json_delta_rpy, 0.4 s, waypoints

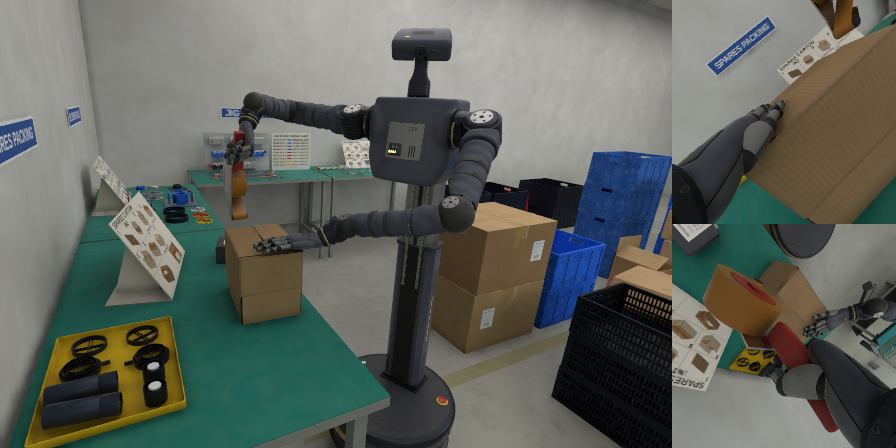R 492 -436 448, 90 -17 -40, -25 56 -79, 0, tips 41 63 102, 20 38 75, 5 40 73, -10 38 59, -22 38 54. L 484 -173 158, 29 -32 -90, -61 66 -43, 30, tips 56 -104 74, 26 -143 97, 4 -154 101, -18 -144 97, -40 -124 84. Base. Camera 1253 550 625, -78 -55 -30, -59 81 5

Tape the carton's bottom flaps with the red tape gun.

{"right": {"position": {"x": -5.7, "y": -3.7, "z": 1.2}, "rotation": {"roll": -0.1, "pitch": 0.0, "yaw": -0.2}, "thumb": {"thumb_x": -7.3, "thumb_y": 10.7, "thumb_z": -5.2}, "index": {"index_x": 0.2, "index_y": 4.2, "index_z": -22.7}, "middle": {"middle_x": 3.5, "middle_y": 1.9, "middle_z": -20.0}, "ring": {"ring_x": -0.1, "ring_y": 0.0, "ring_z": 0.4}, "little": {"little_x": 0.7, "little_y": 0.2, "little_z": -0.1}}, "left": {"position": {"x": -0.9, "y": -0.1, "z": -6.1}, "rotation": {"roll": 1.0, "pitch": 0.6, "yaw": 0.5}, "grip": 0.30, "thumb": {"thumb_x": -2.8, "thumb_y": -0.1, "thumb_z": 2.4}, "index": {"index_x": -1.9, "index_y": 2.6, "index_z": 2.8}, "middle": {"middle_x": -0.1, "middle_y": 0.4, "middle_z": 0.5}, "ring": {"ring_x": -0.6, "ring_y": 1.9, "ring_z": 2.2}, "little": {"little_x": 0.0, "little_y": 1.0, "little_z": 1.0}}}
